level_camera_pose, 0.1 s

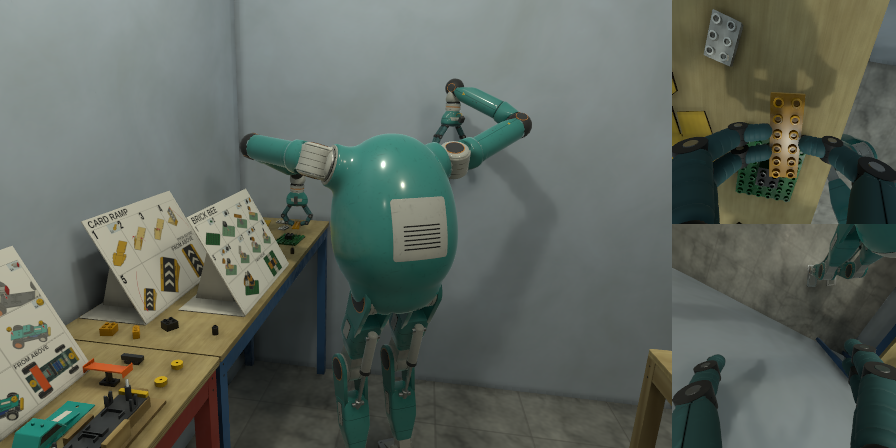R 462 187 1940, -1 100 -1, -94 -1 -35, 126, tips 0 -75 146, 12 74 147, -12 74 147. L -157 523 1948, -2 100 1, 100 2 -7, 25, tips 0 23 130, 12 -19 131, -12 -19 131. Base. Camera 568, 0 26 97, 100 -2 0
R616547735499600499406499465126t500500500i500500500m500500500 L461631737498600501600502493025t500500500i500500500m500500500 B500500500

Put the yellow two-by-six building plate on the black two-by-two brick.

L456630725500600501598501481010t500494497i500505498m500505498
